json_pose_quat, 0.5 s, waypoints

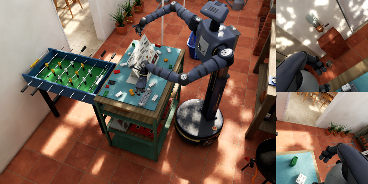R 442 -684 1050, -1 0 -100, 14 -99 0, 57, tips 15 11 124, 24 82 126, 6 83 125, -10 40 66, -22 39 59. L 681 88 1073, 1 4 -100, -64 -77 -4, 27, tips 15 -26 125, 23 -68 125, 7 -68 126, -10 -40 66, -22 -39 60. Base. Camera 958 1229 2437, -15 -64 -76, -95 30 -7
{"right": {"position": [0.442, -0.684, 1.050], "rotation": [0.001, 0.997, 0.072, -0.003], "gripper": 0.057, "thumb": [0.015, 0.011, 0.124], "index": [0.024, 0.082, 0.126], "middle": [0.006, 0.083, 0.125], "ring": [-0.010, 0.040, 0.066], "little": [-0.022, 0.039, 0.059]}, "left": {"position": [0.681, 0.088, 1.073], "rotation": [0.020, -0.940, 0.340, 0.001], "gripper": 0.027, "thumb": [0.015, -0.026, 0.125], "index": [0.023, -0.068, 0.125], "middle": [0.007, -0.068, 0.126], "ring": [-0.010, -0.040, 0.066], "little": [-0.022, -0.039, 0.060]}, "base": [0.000, 0.000, 0.000]}

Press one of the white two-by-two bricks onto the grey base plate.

{"right": {"position": [0.443, -0.683, 0.936], "rotation": [0.001, 0.997, 0.072, -0.002], "little": [-0.021, 0.039, 0.059]}, "left": {"position": [0.682, 0.088, 1.073], "little": [-0.021, -0.039, 0.060]}}
